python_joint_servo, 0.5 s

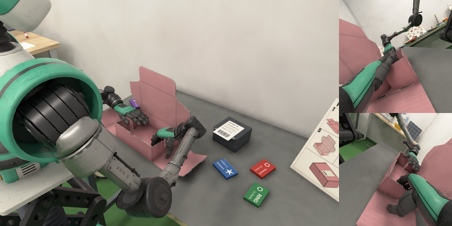R joints 22 25 -25 84 75 -81 -71, 419 -100 803, -10 16 -98, 1 99 16, 55, tips 15 14 124, 20 85 126, 4 82 126, -12 81 122, -28 86 110. L joints 33 34 -47 63 124 -70 -97, 429 101 791, -12 -56 -82, -8 83 -55, 29, tips 56 -104 75, 26 -143 97, 4 -153 102, -18 -145 98, -39 -121 87. Torso joints 315. Base. Camera -119 -643 1510, 61 56 -56, 68 -73 0
right.servo_j([0.385, 0.434, -0.437, 1.472, 1.311, -1.416, -1.234])
right.gripper.move(0.055)
right.move_thumb(0.015, 0.014, 0.124)
right.move_index(0.020, 0.085, 0.126)
right.move_middle(0.004, 0.082, 0.126)
right.move_ring(-0.012, 0.081, 0.122)
right.move_little(-0.028, 0.086, 0.110)
left.servo_j([0.572, 0.597, -0.827, 1.099, 2.168, -1.227, -1.689])
left.gripper.move(0.029)
left.move_thumb(0.056, -0.104, 0.075)
left.move_index(0.026, -0.143, 0.097)
left.move_middle(0.004, -0.153, 0.102)
left.move_ring(-0.018, -0.145, 0.098)
left.move_little(-0.039, -0.121, 0.087)
torso.move(0.315)
base.move(0.000, 0.000, 0.000)

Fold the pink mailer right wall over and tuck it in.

right.servo_j([0.390, 0.431, -0.438, 1.462, 1.311, -1.417, -1.238])
right.gripper.move(0.065)
right.move_thumb(0.016, 0.004, 0.123)
right.move_index(0.020, 0.084, 0.126)
right.move_middle(0.004, 0.085, 0.125)
right.move_ring(-0.013, 0.085, 0.122)
right.move_little(-0.028, 0.087, 0.109)
left.servo_j([0.576, 0.575, -0.834, 1.053, 2.168, -1.243, -1.700])
left.gripper.move(0.030)
left.move_thumb(0.055, -0.103, 0.075)
left.move_ring(-0.018, -0.145, 0.097)
left.move_little(-0.040, -0.122, 0.085)
